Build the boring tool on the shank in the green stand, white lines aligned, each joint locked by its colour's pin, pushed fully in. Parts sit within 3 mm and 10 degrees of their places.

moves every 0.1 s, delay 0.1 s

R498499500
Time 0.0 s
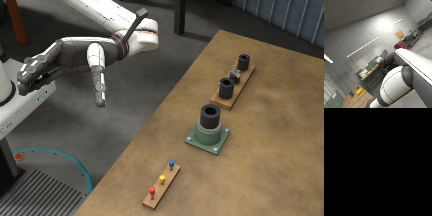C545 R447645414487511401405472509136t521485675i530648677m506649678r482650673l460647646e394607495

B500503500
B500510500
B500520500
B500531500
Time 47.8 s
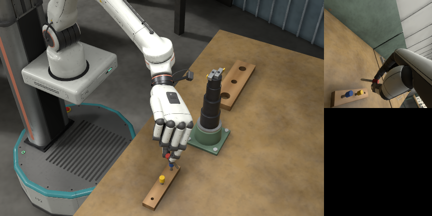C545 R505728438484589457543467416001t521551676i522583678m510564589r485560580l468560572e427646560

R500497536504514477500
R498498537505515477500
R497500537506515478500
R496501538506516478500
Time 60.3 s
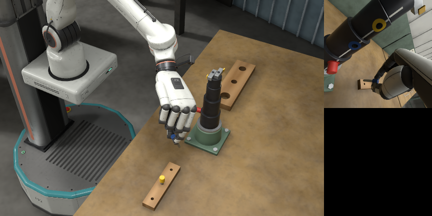C545 R508732461487593466540473412001t521551676i522582678m509564589r486560579l469559572e422641570

R497490521502517478500
R497490522503517478500
R497490522503517478500
R497491522503516478500
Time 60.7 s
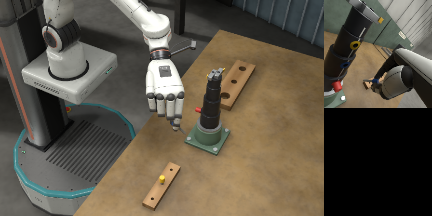C545 R508728470509595469510468406001t521551676i522582678m509564589r486560579l469559572e417639575

R498492522503515478500
R499492522503515478500
R500492522503514477500
R502492522503512477500
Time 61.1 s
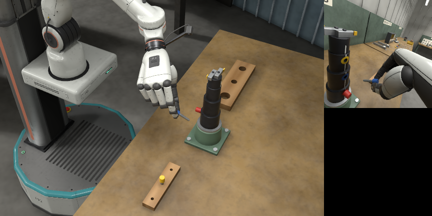C545 R509724481537587467474476407001t521551676i522582678m509564589r486560579l469559572e408637583

R505492522503511478500
R508492523504509479500
R509493521503507480500
R509493518503505483500
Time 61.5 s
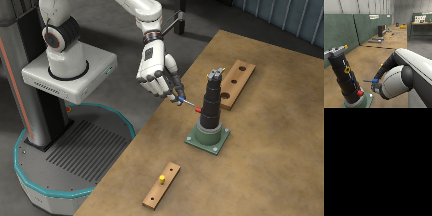C545 R513720489556574464457489411001t521551676i522582678m509564589r486560579l469559572e404637586

R508495513502503488500
R506496509502502492500
R503498505501501496500
R501498502
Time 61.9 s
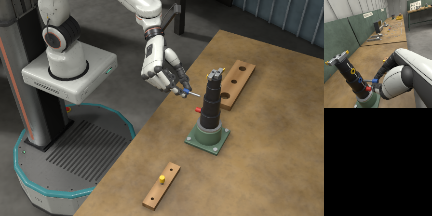C545 R517717495566565462451500413001t521551676i522582678m509564589r486560579l469559572e401637587

hold
hold
R501500499
R503501498500501499500
R505501497500503499500
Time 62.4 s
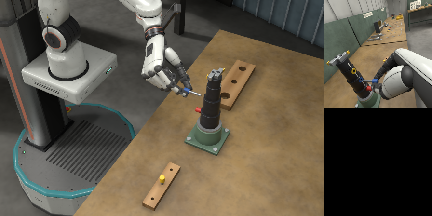C545 R517717495566565463451500413001t521551676i522582678m509564589r486560579l469559572e401637587

R507501496500503499500
R508501495
R508499495
R509499494
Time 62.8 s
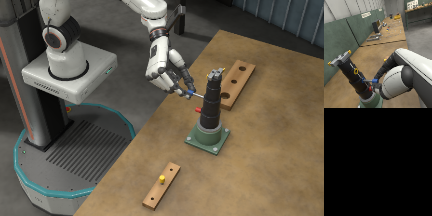C545 R521718492566564460448500414001t521551676i522582678m509564589r486560579l469559572e407637584

R510499493
R511500493
R510499494
R509499495
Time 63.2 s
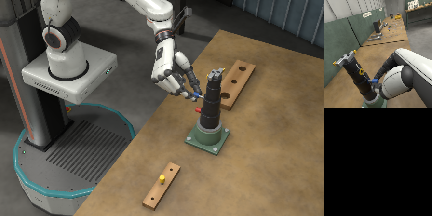C545 R525718490566564461448500414001t521551676i522582678m509564589r486560579l469559572e411638583

R507499496
R504499497
R502499498
hold
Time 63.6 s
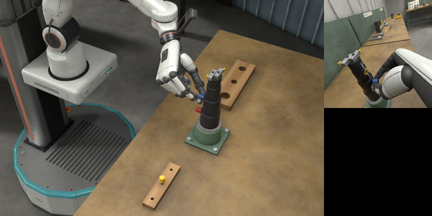C545 R528718488566564460448500414001t520551676i522582678m509564589r486560579l469559572e414638581

Rt504512497r499501500
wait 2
Rt502506498i501493498
R501499500t500500499i500501500r501500500
Rt500499500
R500499500t500499500i500501500
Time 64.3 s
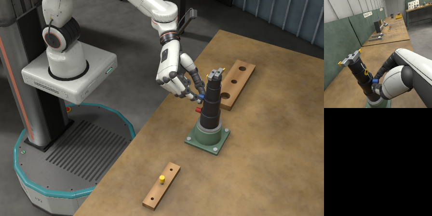C545 R528718488566564460448500414002t520550676i522583678m509564589r486561580l469559572e414638581

Rt500498500i500502500
Rt500498500i499503500r499500500
Rt501491500i499509499m500498506r499499502l501498505
Rt501498501i499501500m500499506r500497509l500498504
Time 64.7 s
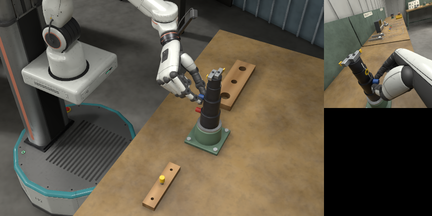C545 R529718488566564460448500414006t520548676i522586679m509564589r486561580l469559572e414638581

R498499501t501495501i499505500m500499511r500499507l501497508
R496498502t501492500i500507500m499500507r500499504l500499504
R492497504500500501500t501486500i500513500m499501506r500500503
R488496505500499502500t500488500i500511500m500500503r500500503l500500502
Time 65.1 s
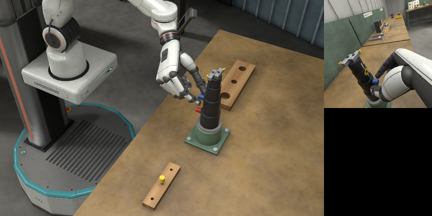C545 R528718488566564460448500414016t521540677i521593678m509562600r486559587l469556579e413638582

R485498506499497505500t500493500m500500503r500500503
R484500504498495509500r500500503l501500502
R484503500498493514500m500500502l501500502
R486506495497491518500m500499502r500499502l501500502
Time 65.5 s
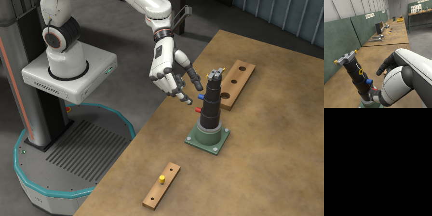C545 R522717491562568462452495412033t521529677i522604678m509563603r486558591l469556582e408637584

R489508489496489521500r500499502l500500502
R492510484496489523500l500499502
R494511479496489523500
R496512477496488522500
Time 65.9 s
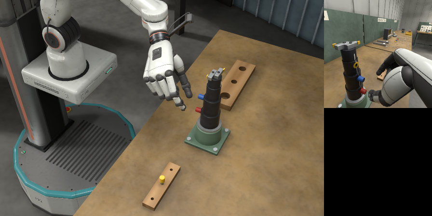C545 R516722486544583466471478407033t521529677i521604678m509562605r486557594l469556584e408638583

R496510474496488522500
R496510473496488522500
R495511471496488523500
R495512471495487523500t500502500i500497500
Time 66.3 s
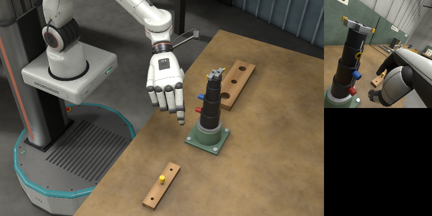C545 R514728475520593468499467405033t521529677i521604678m509562605r486557594l469555585e416639578

R496511472495487522500t500505500i500494500
R495511473496487522500t500505500i500494500
R494511473496486522500t500505500i500494500
R494512474496485522500t500504500i500495500
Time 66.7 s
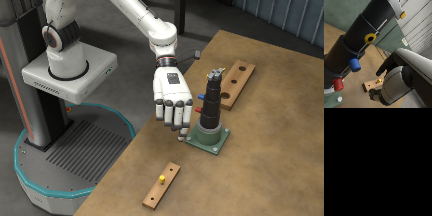C545 R510734461490592463534468411026t521533677i522599678m509561605r486557594l469555585e425643569

R494512475497485523500t500504500
R494512475497485523500t500501500i500497499
R493511475497484522500t500505499i500493498m500500498r500500498l501501498
R493511477497485521500t500500499i499499500m500501500r499500500l501500500
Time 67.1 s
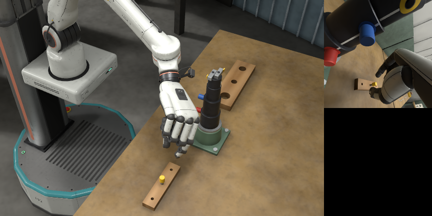C545 R506739449468583455562482424020t521537677i522594678m509561605r486557594l469555585e431647561

R494509480497487517500t500504499i500496499m500500499r500500499l501500499
R496508483497489514500t501508498i501492498m500500496r500500496l500501497
R496505488498492510500t501512498i502488497l501500496
R497503492499495506500i501492498m500500495r500500496l501501496
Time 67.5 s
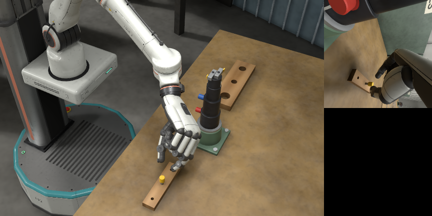C545 R504743440457572445578498437009t522544675i523586676m509562601r486557591l470556582e434650556

R498500496499498503500t499493502i498510502m500500503r500500503l500500503
Rm500500503r500500503l500500503
R500499501t499491502r500500503l500499503
Rm499500503r500500502l500499502
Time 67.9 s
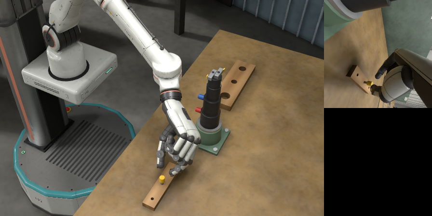C545 R503743438456569443579501439015t521541676i522593677m509562603r486557592l470556583e434650556

hold
R498501500
R497504498
R495508495
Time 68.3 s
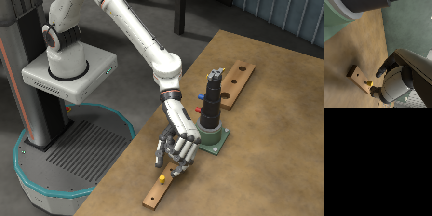C545 R503744438456569443580500439018t521539677i521594678m509561605r486557594l470555585e434650556

R494511493
R494511493i501500500
R494509495t500502500
R495505497500500499500t500508500i500494500
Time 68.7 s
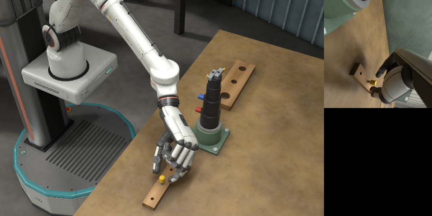C545 R501749435456569443579501439018t521539677i522594678m509561605r486557594l470555585e435652553

R497502498t500512500i500490500
R499501499t500511500i501490500
Rt500504500
Rt500503500i500496500
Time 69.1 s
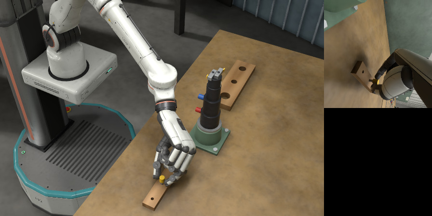C545 R500751434457570443579500439002t521550677i523585678m509561605r486557594l470555585e435652552

Rt501503499i500497499r500500499l501501499
Rt501509497i500493497m500500496r500500496l501501497
Rt501513495i501488495l501501496
Rt501512496i501489496m500500495r500500496l501501496
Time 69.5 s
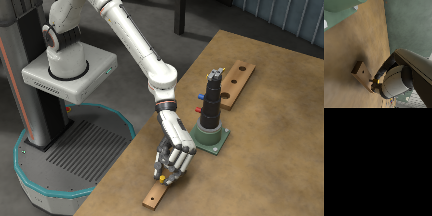C545 R500751434457570443579500439000t521551676i523584677m509562603r486557591l470556582e435652552

Rt502512496i502489497m500500495r500500496l501501496
Rr500500496
R499496501m500500496r500501496l500501497
R499494501m500500496r500501496l500500497
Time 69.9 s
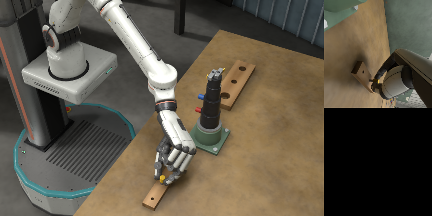C545 R500750434457570443579500439000t521552676i523583678m509562598r486557586l470557578e435652552

R500489502500501499500m500500496r499501496l500501497
R500484504501502497500m500500496r499501496l500501497
R501479508501504493500m500500496
R502476512501507490500m500501496r500502498l500501498
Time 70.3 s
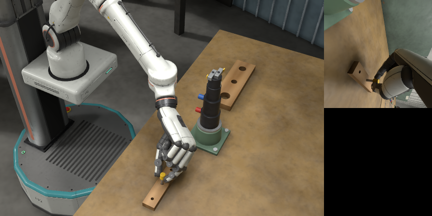C545 R500745435458572445578498437000t522552676i523583678m509562593r486558581l469558574e432650555

R504476516502510486500
R504477520502513483500
R504480522503515481500t501512497m500501499r499502499
R505481524503515479500
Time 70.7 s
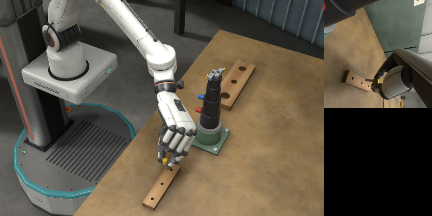C545 R502737441465580451567485427000t522552676i523583678m509563590r486560580l469559572e429646560

R505481524503515479500
R504481524503515479500
R503481524503515479500
R503482524503515479500
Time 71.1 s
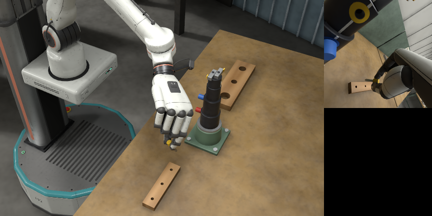C545 R506728454486592462537469412001t521552676i523584678m509564589r485561579l469559572e422642569

R503482525504515479500
R502482525504515479500
R502481526504515478500
R503481528504515477500
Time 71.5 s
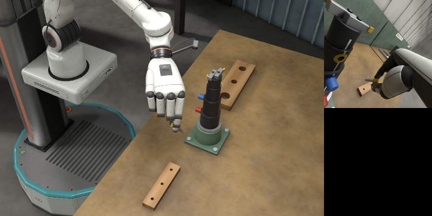C545 R508722463507594467510466406001t521552676i523584678m509564589r485561579l469559572e417640575

R504481530505515476500
R506481532506515475500
R509482533506514475500
R511483534506513475500
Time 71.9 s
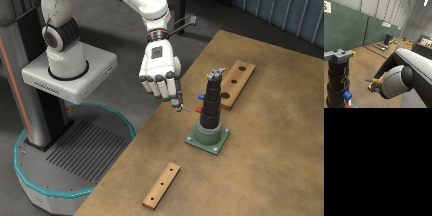C545 R512713476534589468476475406001t521552676i523584678m509564589r485561579l469559572e409638582

R511486531506511478500
R511489525506508482500
R509493518504505488500
R506496510502502493500
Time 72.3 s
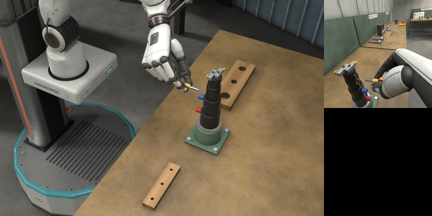C545 R518706490557575467455495411001t521552676i523584678m509564589r485561579l469559572e403637586

R504498505
R501499502501500499500
hold
hold
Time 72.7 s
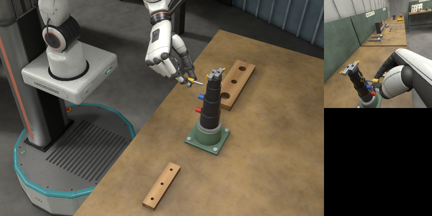C545 R520705493561572467452500412001t521552676i523584678m509564589r485561579l469559572e402637587

hold
hold
R501499499500501500500
R504499498500502500500
R507500497500503500500
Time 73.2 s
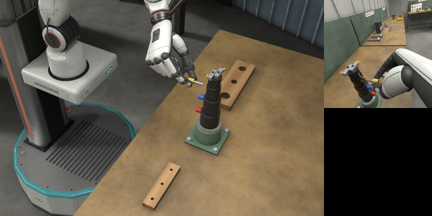C545 R520705492560572466451500413001t521552676i523584678m509564589r485561579l469559572e402637586

R508501496500503500500
R509500495
R509500495
R510499494500500499500
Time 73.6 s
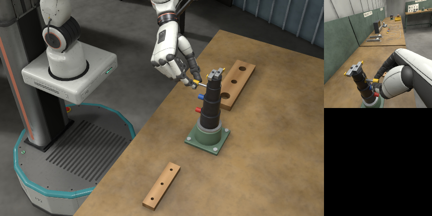C545 R525705490559572465449500414001t521552676i523584678m509564589r485561579l469559572e408638584

R511499494
R510498494
R507499495
R504499497
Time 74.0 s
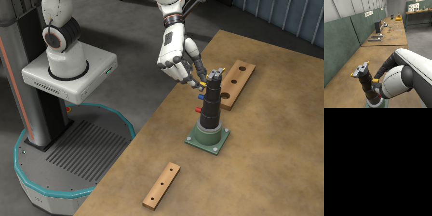C545 R529705488559572465449500414001t521552676i523584678m509564589r485561579l469559572e412638582

R503499498
hold
hold
hold
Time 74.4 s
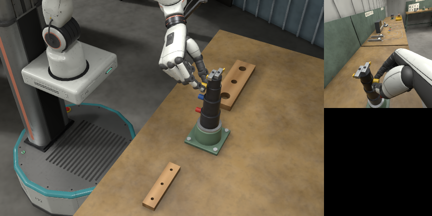C545 R530705487559572465449500414000t520552676i523584678m509564589r485561579l469559572e414638581

hold
R500499500t502505498i501494498
Rt501500500i500499500
Rt500499500i500501500
Rt500499500i500502500
R499500501t500498500i500502500
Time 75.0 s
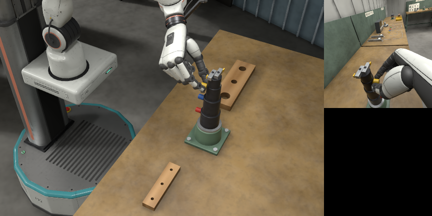C545 R530705487560572465449500414003t520551676i523586678m509564589r485561579l469559572e414638581

Rt500497500i499502500
R496498502t501490500i499508500m500497504r500498505l501498504
R493496503t501490500i499507500m500499505l500498504
R485492508m500499511r501496506l501497508
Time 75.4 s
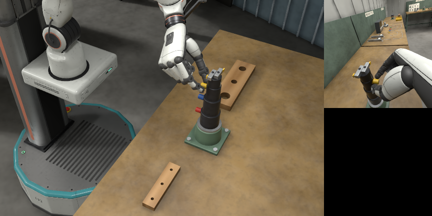C545 R529704488560572465449500414015t521542676i522593678m509562592r486559583l469558576e412638582

R477487512m500501507r500498507l500499505
R472479515t501494501i500505500m500500504r500499506l501500504
R471475516t501489501i500510500m500500503r500501505l501500502
R476478513t500484500i499515500m500500503r500500503l501500502
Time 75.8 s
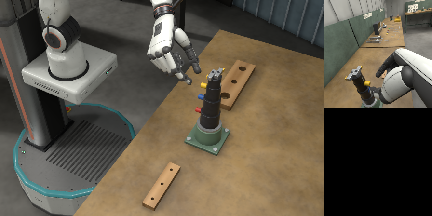C545 R518696494560572464449500414026t521534677i522599678m509562600r486557591l469556582e399637588

R485485508t500487500i500513500m500500503r500500503l500500502
R493494503i500507500m500500503l500500502
Rm500499503
Rl501499501
